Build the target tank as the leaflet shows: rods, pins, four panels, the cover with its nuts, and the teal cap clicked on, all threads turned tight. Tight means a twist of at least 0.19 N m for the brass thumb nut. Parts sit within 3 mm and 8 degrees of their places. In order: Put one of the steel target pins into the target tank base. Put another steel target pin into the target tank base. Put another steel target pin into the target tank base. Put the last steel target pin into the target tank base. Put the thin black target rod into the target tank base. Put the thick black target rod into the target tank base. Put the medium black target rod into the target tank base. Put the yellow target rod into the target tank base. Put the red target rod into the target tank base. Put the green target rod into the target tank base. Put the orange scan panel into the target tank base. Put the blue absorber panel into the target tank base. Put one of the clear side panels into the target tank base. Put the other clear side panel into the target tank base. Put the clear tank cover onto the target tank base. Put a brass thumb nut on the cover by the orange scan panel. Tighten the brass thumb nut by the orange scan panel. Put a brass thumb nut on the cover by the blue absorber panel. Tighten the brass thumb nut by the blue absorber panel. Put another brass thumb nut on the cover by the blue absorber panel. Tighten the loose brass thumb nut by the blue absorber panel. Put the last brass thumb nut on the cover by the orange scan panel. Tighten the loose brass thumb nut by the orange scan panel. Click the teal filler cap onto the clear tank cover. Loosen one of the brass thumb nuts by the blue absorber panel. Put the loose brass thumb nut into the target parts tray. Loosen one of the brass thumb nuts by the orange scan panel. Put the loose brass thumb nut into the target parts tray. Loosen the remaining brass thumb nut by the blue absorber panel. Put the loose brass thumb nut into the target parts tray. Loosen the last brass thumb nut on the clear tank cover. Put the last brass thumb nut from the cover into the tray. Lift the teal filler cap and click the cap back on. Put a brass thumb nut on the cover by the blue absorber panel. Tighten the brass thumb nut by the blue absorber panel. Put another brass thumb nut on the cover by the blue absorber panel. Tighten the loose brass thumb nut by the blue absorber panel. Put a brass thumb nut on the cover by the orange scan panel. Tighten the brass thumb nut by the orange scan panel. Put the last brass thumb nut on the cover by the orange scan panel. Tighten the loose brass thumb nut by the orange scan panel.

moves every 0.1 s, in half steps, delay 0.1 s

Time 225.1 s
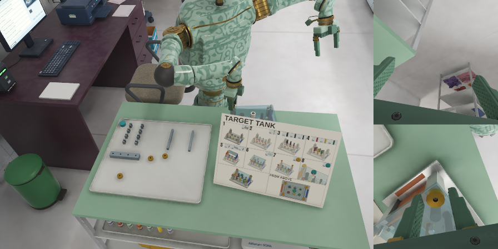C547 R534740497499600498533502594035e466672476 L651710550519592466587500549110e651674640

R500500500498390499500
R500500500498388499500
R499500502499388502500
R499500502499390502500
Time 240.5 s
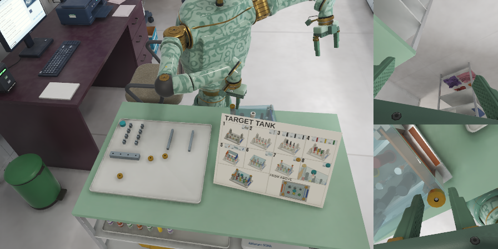C547 R534741497500600500406500533035e464686476 L651710550519592466587500549110e651675640

R500500500498390499500
R499500502500390500500e502536505
R499500502500388500500
R499500502500390500500
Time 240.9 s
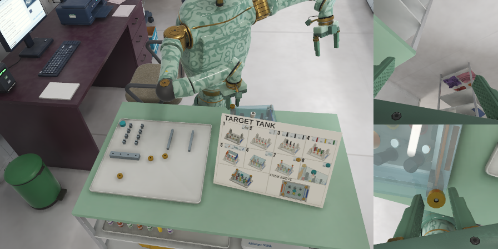C547 R534741497499600501412500453035e465692477 L651710550519592466587500549110e651675640

R497500501500390500500
R498500499500392500500
R500500500500398500500
R499500502500410500500e508530506
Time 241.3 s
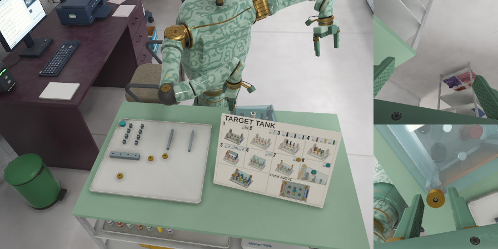C547 R534741497498600501474500403035e466698478 L651710550519592466587500549110e651675640

R499500502500426500500
R500500500500444500500
R500498500500460500500
R499498502500480500500
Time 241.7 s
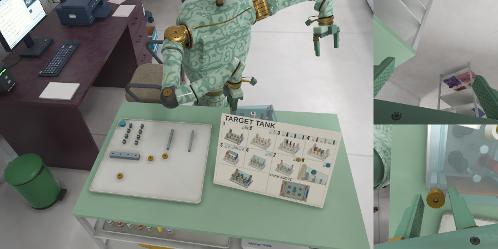C547 R534741497497600501531501405035e467704479 L651710550519592466587500549110e651675640

hold
hold
R500500500500500500465
hold
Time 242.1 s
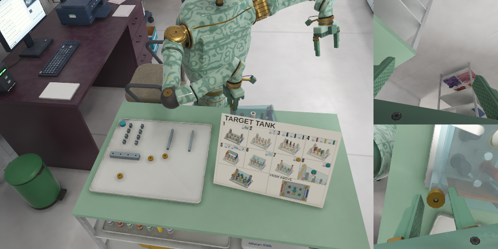C547 R534741497497600500539501408035e467704479 L651710550519592466587500549110e651675640

hold
hold
R498500499500508500500
R498500499500546500500
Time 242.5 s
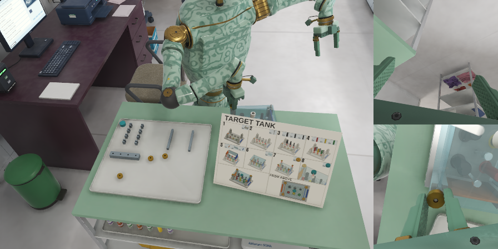C547 R534741497497600500539501408023e467704479 L651710550519592466587500549110e651675640

R498500499500588500500
R498500499500606500500e492474494
R498500499500610500500
R498500499498610499500
